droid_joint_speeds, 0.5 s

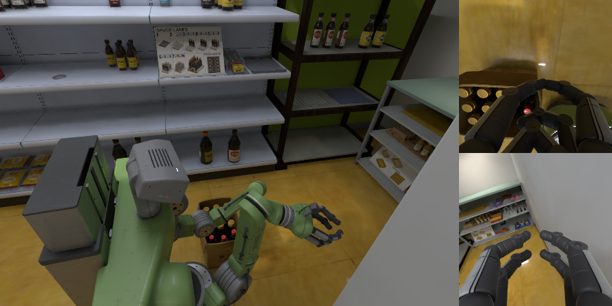R joints -26 11 91 72 90 137 -125, 537 -139 887, 91 -22 -37, -30 -93 -20, 13, tips 18 -14 147, 18 15 146, -18 15 146, -18 -15 146. L joints 14 -13 69 57 60 -148 137, 484 297 378, 0 0 -100, 0 -100 0, 0, tips 18 19 138, 18 11 142, -18 10 48, -18 -13 102. Torso joints 187. Base. Camera 121 -486 1489, 21 77 -60, 97 -25 3

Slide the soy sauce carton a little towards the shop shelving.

[0.00, 0.00, 0.00, 0.00, 0.00, 0.00, 0.00, 0.89, 0.000, 0.000, 0.000, 0.000, 0.000, 0.000, 0.000, 0.000, 0.000, 0.000, 0.000, 0.000, -0.37, -0.26, -0.24, 0.38, -0.56, 0.25, -0.04, 1.00, 0.000, 0.003, 0.002, 0.000, 0.000, 0.000, 0.000, -0.002, 0.001, 0.000, -0.003, -0.002, 0.000, 0.000, 0.000, 0.000]
